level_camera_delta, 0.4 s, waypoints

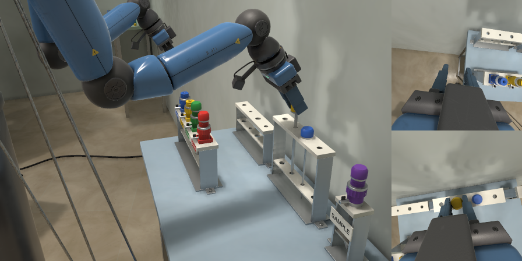R 225 339 840, 51 85 14, 25 1 -97, 28. L -74 338 1276, 51 85 8, 17 -1 -99, 41. Base. Camera 584, -2 43 90, 100 4 0

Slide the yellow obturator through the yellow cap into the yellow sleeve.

R487352511499495499473 L500500500 B500500500
